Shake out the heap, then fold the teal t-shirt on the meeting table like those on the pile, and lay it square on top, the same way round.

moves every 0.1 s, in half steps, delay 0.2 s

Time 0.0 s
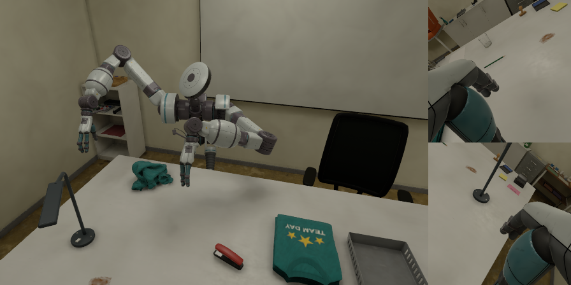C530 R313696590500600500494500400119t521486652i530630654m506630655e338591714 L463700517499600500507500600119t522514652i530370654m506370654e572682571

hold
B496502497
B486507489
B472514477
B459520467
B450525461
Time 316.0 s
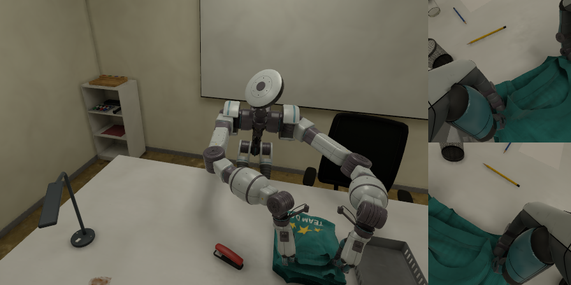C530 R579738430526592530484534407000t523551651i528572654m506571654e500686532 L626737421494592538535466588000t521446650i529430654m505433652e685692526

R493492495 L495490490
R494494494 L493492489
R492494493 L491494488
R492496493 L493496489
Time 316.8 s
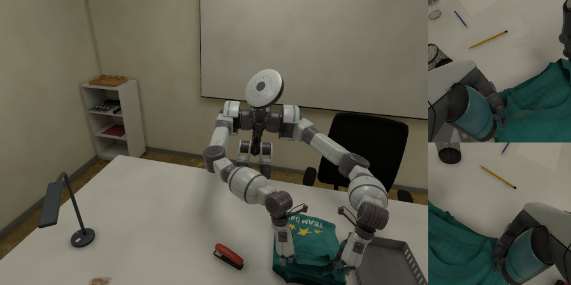C530 R576736428526592530484534408000t523551651i528572654m506571654e501685531 L624735418494592538535466587000t521446650i529430654m505433652e681690523

R492506493 L496506488
R494508494 L495508490
R494512494 L495510490
R496512494 L494508492
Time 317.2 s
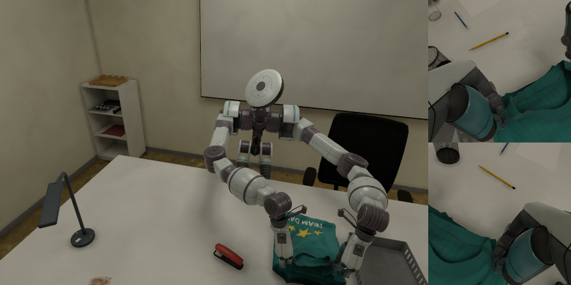C530 R575737426526592530484534408000t523551651i528572654m506571654e501685531 L622735415494592538535466587000t521446650i529430654m505433652e677689521

R496508494 L496506492
R497504497 L499504496
hold
hold
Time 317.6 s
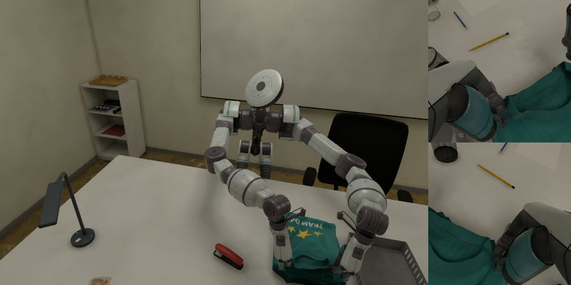C530 R574739425526592530484534407000t523551651i528572654m506571654e502686531 L622737413494592538535466587000t521446650i529430654m505433652e674689520

hold
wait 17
R498506499 L500506500
R498514499 L500512500
R497518501 L500518500
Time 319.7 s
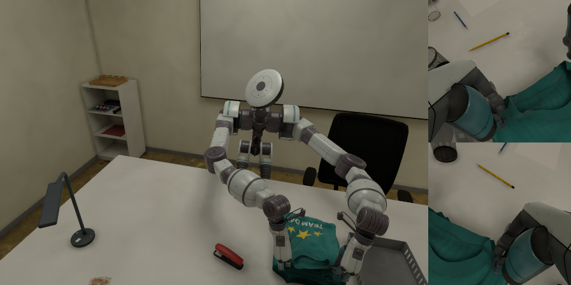C530 R574739425526592530484534407000t523551651i528572654m506571654e502686531 L622737413494592538535466588000t521446650i529430654m505433652e675689520

R499516502 L501518498
R499516502e496500501 L501516498
R499514502 L500514500
R498508499
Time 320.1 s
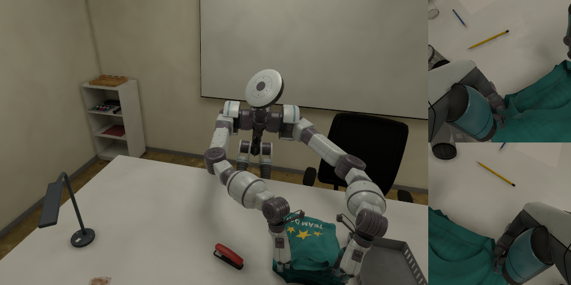C530 R573742425526592530484534407000t523551651i528572654m506571654e502688531 L622740413494592538535466587000t521446650i529430654m505433652e674691521

L500504500
hold
hold
hold
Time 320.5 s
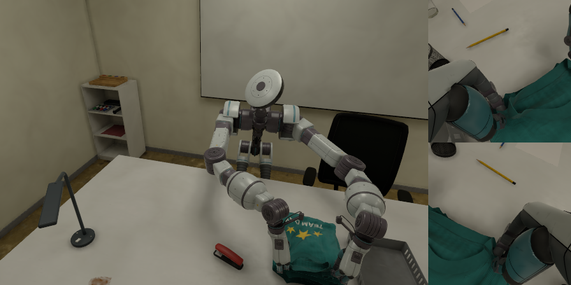C530 R573744425526592530484534407000t523551651i529572654m506571654e501688531 L622742413494592538535466588000t522446650i530430654m506433652e674692521

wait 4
Rt502522491i501482493 Lt503481492i500518493m501505498
Rt502520492i501483494m500492497 Lt502487495i500514495m501503499
Rt501518493i500485494m500493497 L499500497t502489496i499512495m501502499
R499500497t500508498i500491497m500496499 Lt500497499i499506497m500499500
Rt498495501i500501500m500503500 L499498496t500507502i499498500m500494502
R499498496t498491502i501504500m500504500 L499498496t500512503i500495500m500493502
R499498496t498490502i500505501m500505501 Lt500512503m500494502
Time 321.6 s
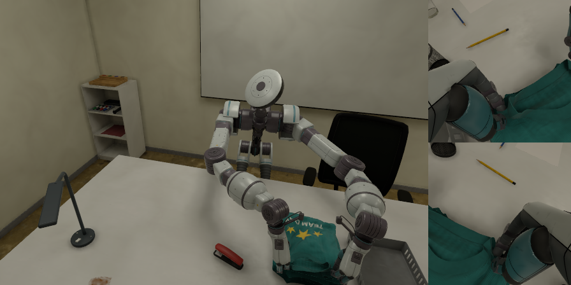C530 R573744425526592530484534407001t523550651i530571654m506571654e501688531 L622742413494592538535466588000t521447651i530430654m506432653e674692520

Rt499489502i500506501m500505501 L499500497t500511501i500494500m500494500
R499500497i500503500m500503500 L499498497t500504500i500498500m500498500
R499498497t500495500i500504500m500504500 L497498497t500504500i500496501m500496500
R499498497t500500499i500501500m500501500 L499498497t500501500i500498500m500498500
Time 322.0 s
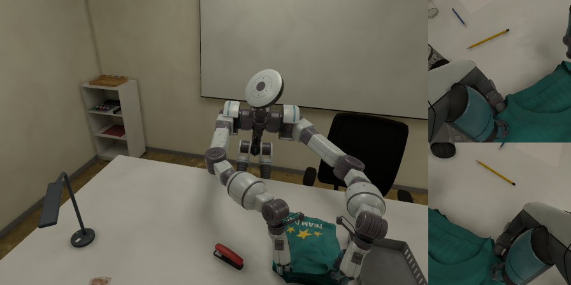C530 R573744424526592530484534407018t521538654i530577655m506577655e502687531 L622742412494592538535466588017t521461653i530424654m506424654e673691520

R499498497t500498499i500504500m500504500 L499498496t500504500i500495500m500495500
R499500497t500499500i500502500m500502500 Lt500502500i500498500m500498500
R499500496t500496500i500505500m500505500 L499498497t500505500i500495500m500495500
R499500497t500498500i500502500m500502500 Lt500502500i500498500m500498500
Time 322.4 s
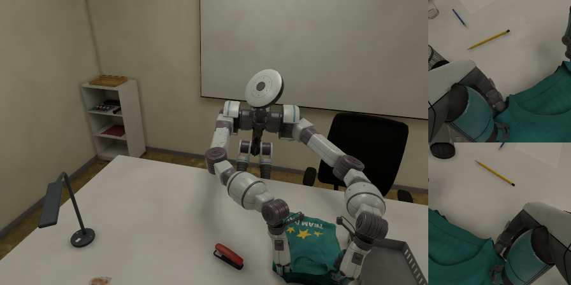C530 R573743424526592530484534407024t521536653i530580655m506580655e503687531 L621741411494592538535466588023t521464653i530420654m506420654e672691520

R499498497t500495500i500505500m500505500 L499498497t500505500i500495500m500495500
Ri500504500m500504500 L501500498t500505500i500495500m500496500
Lt500504500i500496500
Rt500498500
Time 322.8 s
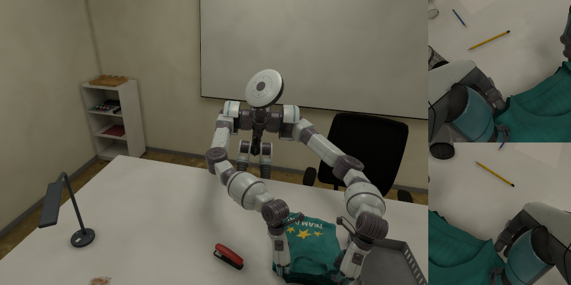C530 R573743423526592530484534407032t521532653i530584655m506585655e503687531 L621741411494592538535466588032t521468653i530416654m506416654e671691519

hold
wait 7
R499488496t500499500i500501500m500501500 L499488496t500502500i500499500m500498500
R498476493497500501500 L499476491
R496458492496500501500t500497500i500503500m500503500 L497458490497500501500t500503500i500497500m500497500
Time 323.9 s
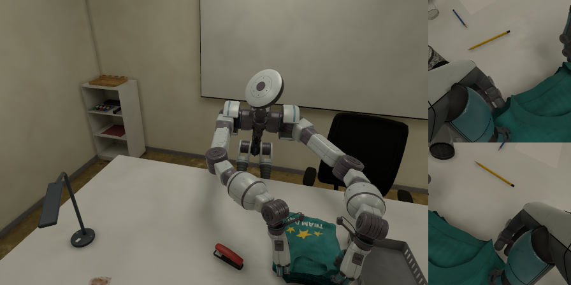C530 R573743423526592530484534407037t521529653i530587655m506587655e503687531 L621741411494592538535466588037t521470653i530413654m506413654e671691519

R494448498496502499500t500498500i500501500m500501500 L498450495497498503500t500501500i500499500m500499500
R494438504496502499500t500496500i500503500m500503500 L504442501497498503500t500503500i500497500m500497500e514472503
R496438511496502499500t500499500i500501500m500501500 L508440507499498504500t500502500i500499500m500499500
R495440515497502497500t500497500i500503500m500503500 L512442513499496504500t500504500i500497500m500497500
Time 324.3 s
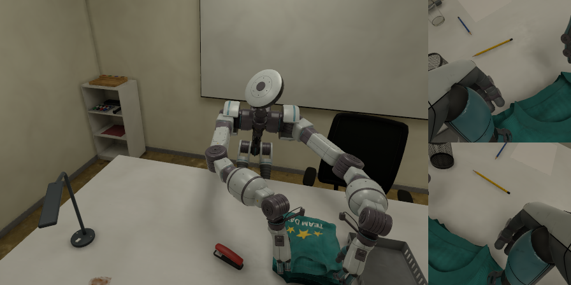C530 R572734422526593527483532407041t521527653i530589655m506589655e503684531 L621732409492593537534468588042t521473653i530411655m506411654e670688518

R496444518497504497500t501499500i500501500m500501500e468476508 L514446515498496506500t501502500i500499500m500499500
R497448520497504497500t501496500i500504500m500504500e465472509 L515450518t501503500i500497500m500497500
R500450525497502497500t500499500i500501500m500501500 L514452520501498504500t500501500i500499500m500499500
R500454530t500496500i500504500m500504500 L515458524501498504500t500504500i500496500m500496500
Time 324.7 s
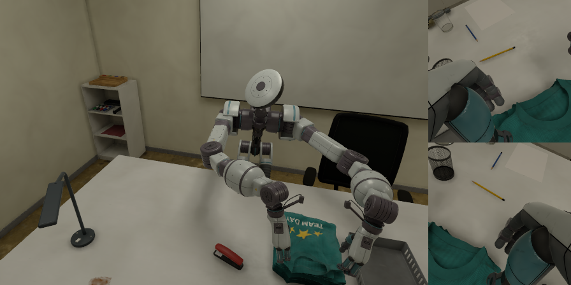C530 R571722425528593524482530406046t521525653i530591655m506591655e497679532 L623720412489593535533470590047t521476653i530408655m506408654e675683520

R501456534499502496500t500499500i500501500m500501500 L518460528501498504500t500501500i500499500m500499500
R502458541t500496500i500504500m500504500 L520462533501498503500t500504500i500496500m500496500
R501460545t500499500i500501500m500501500 L521462537501498503500t500501500i500499500m500499500
R502462549501500498500t500496500i500504500m500504500 L521462542501498504500t500504500i500496500m500496500e549490528
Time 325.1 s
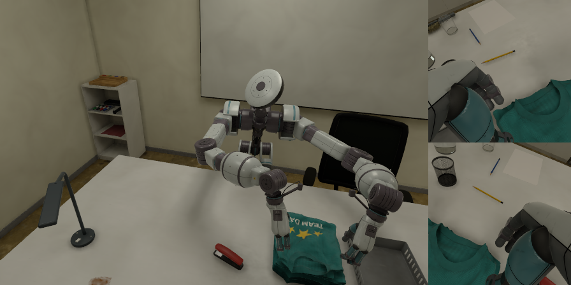C530 R571711432531593521481528406053t521522653i530595655m506595655e487674535 L627711418486593535532471590053t521479653i530405655m506405655e684681525

R502464554499502496500t500499500i500501500m500501500 L524466545t500501500i500499500m500499500
R502464556t500496500i500504500m500504500e460484516 L524468547501498503500t500504500i500496500m500496500
R504466554499502497500t500499500i500501500m500500499e465482515 L522470546501498503500t500501500i500499500m500499500
R504470554t500495500i500504500m500504500e467486516 L522472546501498504500t500505500i500496500m500496500
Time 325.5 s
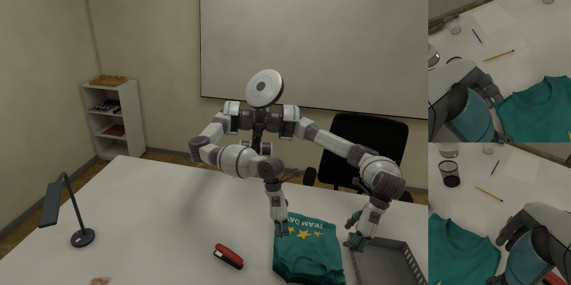C530 R572704442533592520480528406058t521519653i530598655m506598655e481673537 L631704426483592534532472591059t521481653i530403655m506402655e692680529

R504476554501500498500t500499500i500501500m500501500e469490515 L524474547t500501500i500499500m500499500
R505476553501500498500t500496500i500504500m500504500 L524476545501500503500t500504500i500496500m500496500
R504476550t500499500i500501500m500501500 L523478544t500501500i500499500m500499500
R505476553t500495500i500504500m500504500 L521480548t500504500i500496500m500496500
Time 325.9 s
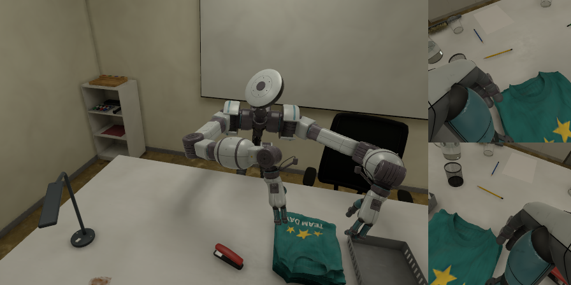C530 R572698455534592519479527406065t521516653i530601655m506601655e472669541 L636698437481592534531473591065t521485653i530399655m506399655e704679538

R505478553500500500500t500499500i500501500m500501500 L523480549499500502500t500501500i500499500m500499500
R508480556t500496500i499504500m500504500 L525480549t500504500i500496500m500496500
R510480556t500499500i499501500m500501500e478486514 L524480551t500501500i500499500m500499500
R508482556500498500500t501495500i500504500m500504500 L524482553500500500500t501505500i500496500m500496500
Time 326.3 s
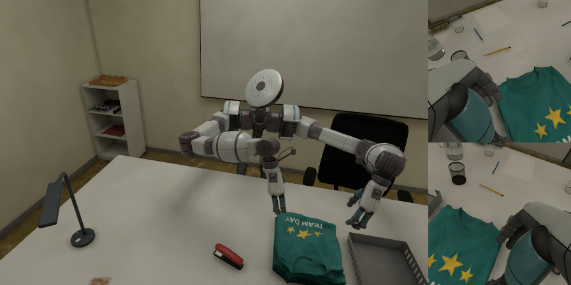C530 R573693466534592518479526406071t521513653i530604655m506604655e467668544 L641693447480592533532474591071t521487653i530396655m506396655e712679545

R508484556t501498500i500501500m500501500 L524484553t501501500i500499500m500499500
R509486558500500500500t500495500i500504500m500504500 L526486554t500504500i500496500m500496500e538494543
R509488558t500499500i500501500m500501500 L526488554499500502500t500501500i499499500m500499500e539492546
R506490549t500496500i500504500m500505500 L520490545t500505500i499496500m500496500
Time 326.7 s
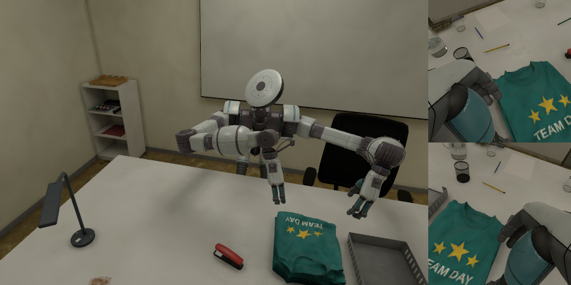C530 R575690476534592517480525405077t522509653i530607655m506607655e464666546 L645690456480593532531475592077t522490653i530394655m506393655e718679551

R506494536t500493500i500507500m500507500 L514494533t500507500i500493500m500494500
R503496516500498500500t500494500 L507496515m500494500
R501502503t500496500 Lt500504500
Li500499500
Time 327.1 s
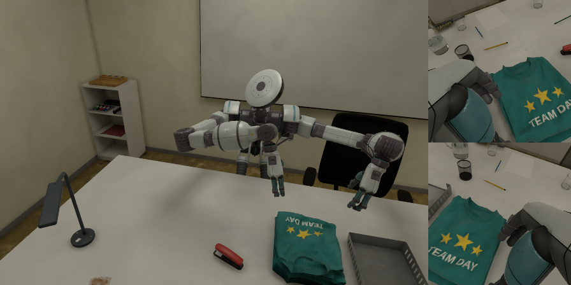C530 R576688485534592517479525405089t521504653i530613655m506613655e461665547 L649688465480593531531476592088t521496653i530387655m506388655e725678559

hold
R499498502t500499500i500501500m500501500 L499500502t500501500i500499500m500498500
R495496509t500499500 L496496511t500501500
R490492518t500498500i500502500m500502500 L491492520t500501500i500498500
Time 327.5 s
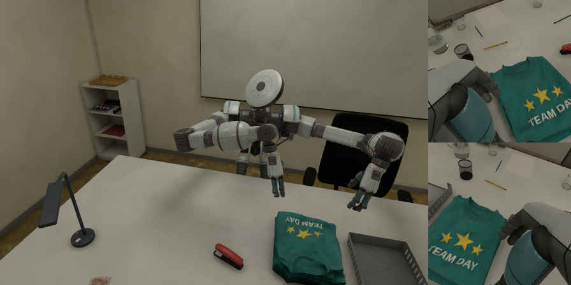C530 R576688485534592517480525405093t521501653i530615655m506615655e461665547 L649688465480593532532475592093t521499653i530385655m506386655e725678560

R481486529497500501500t500497500i500503500m500503500 L484486534t500503500i500497500m500497500
R476480538t500498500i500502500m500502500e471484522 L478482545t500502500i500498500m500499500
R475478542497500501500t500496500i500504500m500505500 L476478549t500504500i500496500m500496500
R475480542t500498500i500502500m500502500 L476478549t500501500i500499500m500498500
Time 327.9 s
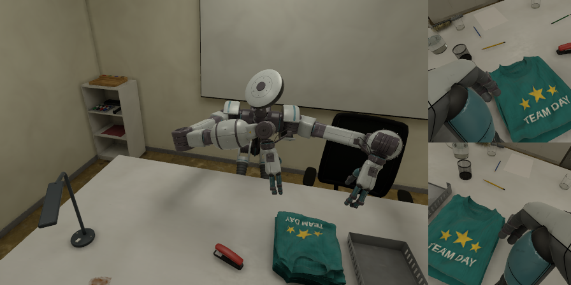C530 R573686489534593516480523405099t521498653i530618655m505617655e459665549 L647687470480593532531475592098t521501653i530383655m505383655e726678561

R475482540t500496500i500504500m500505500 L477482547t500504500i500496500m500495500
R473480539500500500500t500498500i500502500m500502500 L477482547t500502500i500499500m500498500
R475480542497500501500t500495500i500504500m500505500 L474480548t500505500i500496500m500495500
R475480542t500498500i500501500m500502500 L474478548t500501500i500499500m500499500
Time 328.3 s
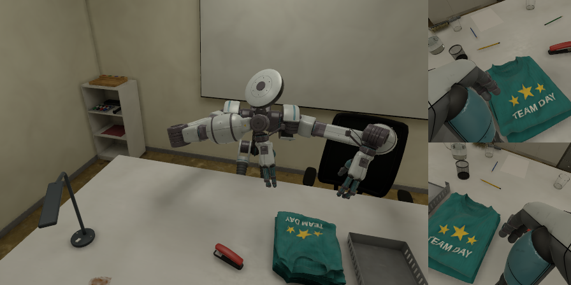C530 R568682498534593514479522405107t521494653i530622655m505622655e452662554 L642682480480593532531476592106t521505653i530379655m505379655e728677564

R475480542t500496500i500504500m500504500 L476478549t500504500i500496500m500496500
R476480538500500500500t501499500i500502500 L480480546t500501500i500498500m500498500
R480484531t501495499i500505499m500505500e477488522 L482484538t501504499i500496499m500495500
R485488524499500502500i500503499 L486490527t501504499i500496499m501495500e506490508
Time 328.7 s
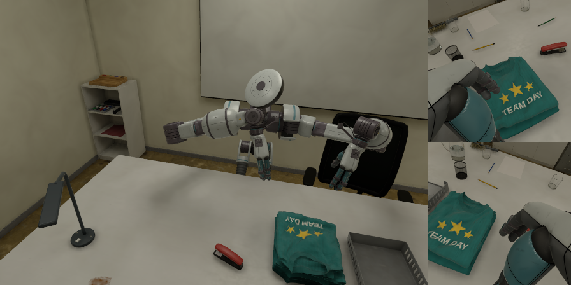C530 R562678507533593513479521404115t521490653i530626655m505625655e447661559 L636678490480593532531476592114t521509653i530375655m505375655e730676567

R492494512t500497499 L493496514
Lm500498500
hold
hold
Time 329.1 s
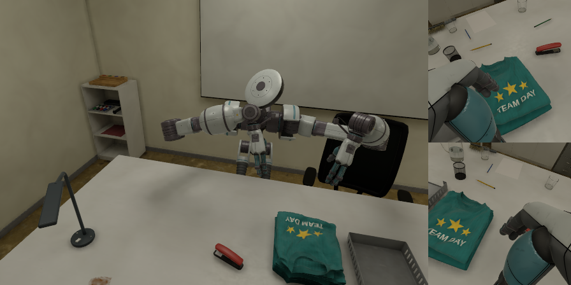C530 R560676511533594512479520404119t522486652i530626655m505629655e443658562 L634676495480593532531475592119t522514652i530370654m506370655e730674568

hold
hold
hold
hold
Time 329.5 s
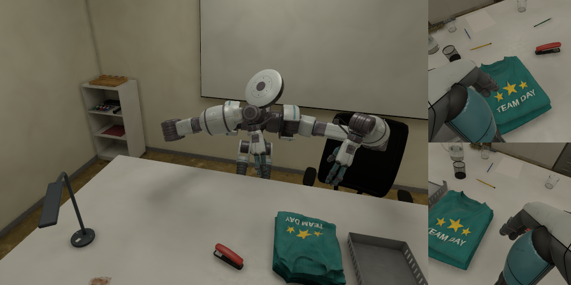C530 R560676511533594512479520404119t522486652i530626655m505629655e443658562 L634676495480593532532475592119t522514652i530370654m506370655e730674568

hold
hold
hold
hold
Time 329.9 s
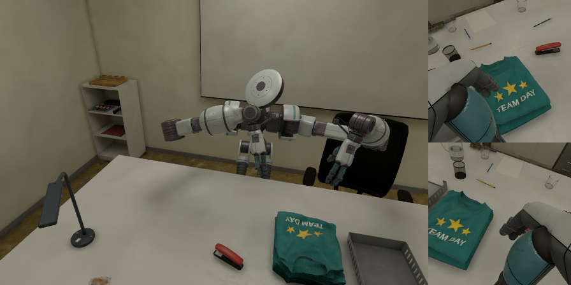C530 R560676511533594512479520404119t522486652i530626655m505629655e443658562 L634676495480593532532475592119t522514652i530370654m506370655e730674568

hold
hold
hold
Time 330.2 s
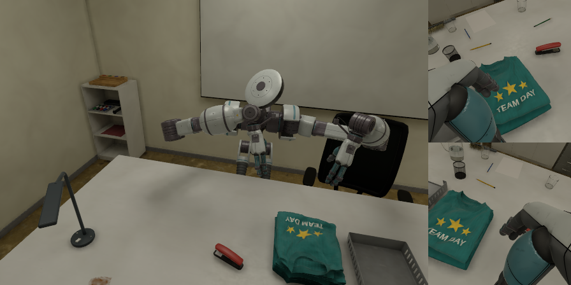C530 R560676511533594512479520404119t522486652i530626655m505629655e443658562 L634676495480593532532475592119t522514652i530370654m506370655e730674568

hold
hold
hold
hold
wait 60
done
